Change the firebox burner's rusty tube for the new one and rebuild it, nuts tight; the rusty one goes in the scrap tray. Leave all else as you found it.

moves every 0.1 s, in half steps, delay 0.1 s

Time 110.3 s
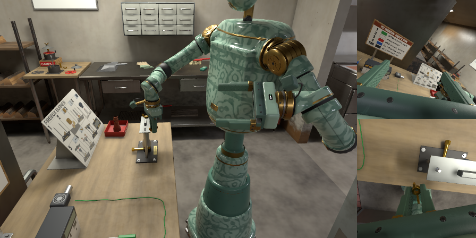C528 R470640484499600499455500589017e479592556 L525558377402506516513463592110e626598403

R445476543502490500500
R467500524502494500500e502504514
R485510510e507512505
R496510502
R500506502
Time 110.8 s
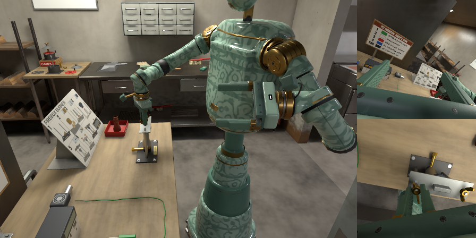C528 R459637492500600500449500586017e476588562 L525558377402506516513463592110e626598403

hold
hold
hold
R504512499
R504522501
R504524501
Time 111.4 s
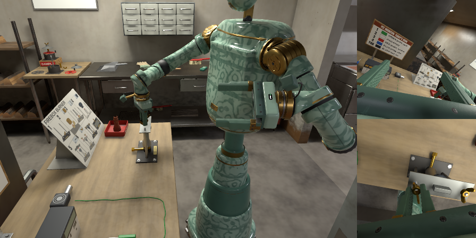C528 R460638492500600500449500586017e477589562 L525558377402506516513463592110e626598403

R502518502
R498512498
R496504497
R498504498
hold
